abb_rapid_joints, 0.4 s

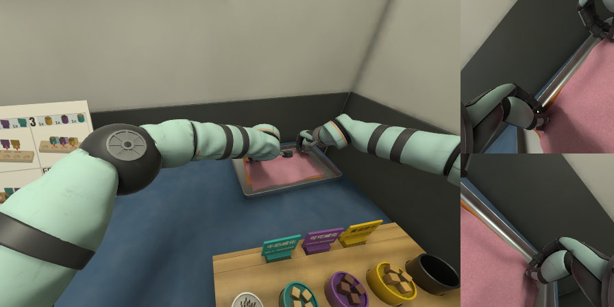R joints 108 57 -95 66 -111 37 -154, 788 -223 31, 20 4 -98, 96 18 20, 0, tips 16 31 105, 18 43 104, 4 41 101. L joints 126 17 -113 57 91 -67 109, 733 -40 30, 19 4 -98, -96 -18 -20, 0, tips 16 -30 105, 18 -43 104, 4 -41 101. Torso joints 102. Base. Camera 267 4 409, 79 6 -61, 6 -100 -2
T_ROB_R: MoveAbsJ [108.1,56.7,-95.3,65.8,-110.5,37.3,-153.5], vmax, fine, tool0;
T_ROB_R: g_MoveTo 0.0;
T_ROB_R: Set_thumb [15.7,31.0,104.8];
T_ROB_R: Set_index [18.0,43.0,103.5];
T_ROB_R: Set_middle [3.6,40.7,100.6];
T_ROB_L: MoveAbsJ [125.9,17.2,-112.9,56.5,91.3,-66.9,109.3], vmax, fine, tool0;
T_ROB_L: g_MoveTo 0.0;
T_ROB_L: Set_thumb [16.4,-30.4,105.2];
T_ROB_L: Set_index [17.6,-43.0,103.6];
T_ROB_L: Set_middle [3.9,-40.6,101.2];
Set_torso [102.1];
Set_base [0.0,0.0,0.0];

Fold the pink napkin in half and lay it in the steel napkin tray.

T_ROB_R: g_MoveTo 17.9;
T_ROB_R: Set_thumb [11.7,21.5,103.8];
T_ROB_R: Set_index [17.5,59.0,105.0];
T_ROB_R: Set_middle [3.6,58.7,105.6];
T_ROB_L: MoveAbsJ [125.9,17.3,-112.9,56.6,91.3,-66.9,109.3], vmax, fine, tool0;
T_ROB_L: g_MoveTo 16.9;
T_ROB_L: Set_thumb [11.9,-21.9,104.2];
T_ROB_L: Set_index [17.6,-58.0,105.6];
T_ROB_L: Set_middle [2.9,-58.1,106.2];
Set_base [0.2,-0.2,0.0];
